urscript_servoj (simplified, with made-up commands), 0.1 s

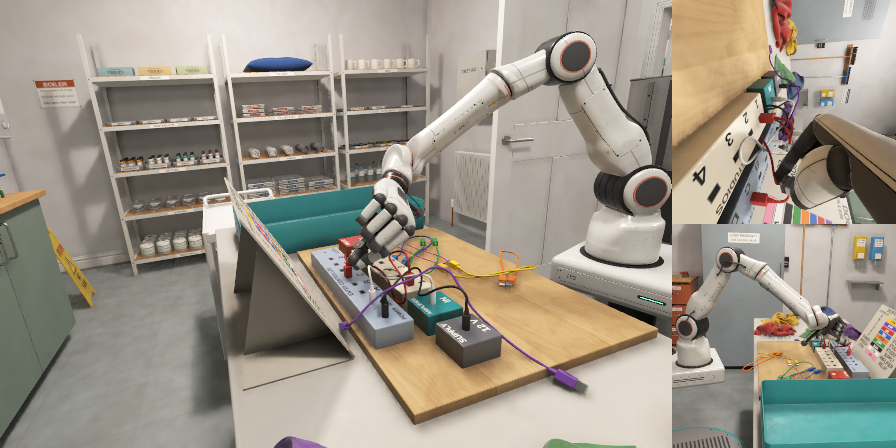R joints 36 27 99 61 68 164, 724 -228 103, 77 -14 -62, 26 96 11, 0, tips 10 64 172, 25 66 173, 10 64 89, -15 62 79, -31 59 72. Torso joints 390. Base. Camera 1134 312 388, -53 -80 -29, -82 57 -6
servoj([0.6348, 0.4700, 1.7272, 1.0731, 1.1891, 2.8659])
rq_move(255)
set_thumb([0.010, 0.064, 0.172])
set_index([0.025, 0.066, 0.173])
set_middle([0.010, 0.064, 0.089])
set_ring([-0.015, 0.062, 0.079])
set_little([-0.031, 0.059, 0.072])
set_torso([0.390])
set_base([0.000, 0.000, 0.0000])

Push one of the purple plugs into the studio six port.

servoj([0.6339, 0.4692, 1.7272, 1.0729, 1.1886, 2.8666])
set_thumb([0.021, 0.060, 0.174])
set_index([0.024, 0.073, 0.176])
set_middle([0.010, 0.064, 0.091])
set_ring([-0.014, 0.060, 0.082])
set_little([-0.031, 0.059, 0.074])
set_base([0.000, 0.000, -0.0002])
